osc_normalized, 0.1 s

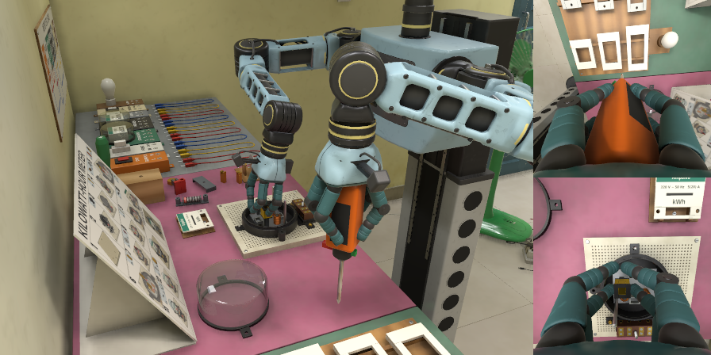R 430 8 81, 25 -1 -97, 0 -100 2, 1, tips 19 -11 129, 19 6 127, -19 17 131, -19 -17 131. L 432 393 258, 0 0 -100, 100 -9 0, 19, tips 19 18 130, 19 -18 130, -19 -17 130, -19 17 130. Base. Camera 718 868 612, -30 -84 -45, -94 34 -1

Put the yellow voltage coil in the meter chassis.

[-0.001, 0.001, -0.015, 0.000, 0.000, 0.000, 0.98, 0.000, 0.000, 0.000, 0.000, 0.000, 0.000, 0.000, 0.000, 0.000, 0.000, 0.000, 0.000, 0.000, 0.000, 0.000, 0.000, 0.000, 0.000, 0.92, 0.000, 0.000, 0.000, 0.000, 0.000, 0.000, 0.000, 0.000, 0.000, 0.000, 0.000, 0.000, 0.000, 0.000, 0.000]
